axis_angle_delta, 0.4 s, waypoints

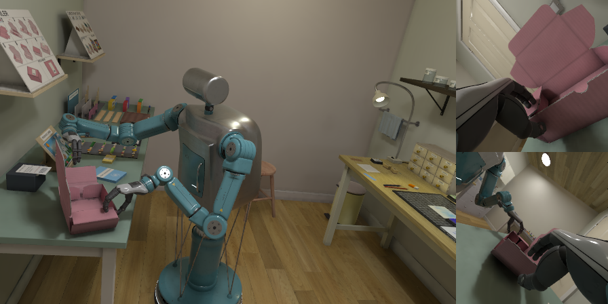R 580 -247 921, 9 54 -84, 4 84 55, 42, tips 15 18 124, 21 75 126, 4 76 125. L 531 107 869, 53 3 -85, -84 -15 -53, 43, tips 15 -18 124, 21 -75 125, 4 -77 126. Base. Camera 912 1225 1570, -57 -74 -34, -81 56 16

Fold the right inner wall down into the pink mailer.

right position: 0.0 0.3 -1.3; rotation: 0.49 0.52 -0.70 1.7; gripper: 4.3; thumb: 0.0 0.0 0.0; index: 0.0 0.0 0.0; middle: 0.0 0.0 0.0
left position: 0.0 0.0 -1.0; rotation: -0.05 1.00 -0.03 1.8; gripper: 2.8; thumb: 0.0 0.1 0.0; index: 0.1 0.0 0.0; middle: 0.1 1.0 -0.1
base: 0.0 0.0 0.0
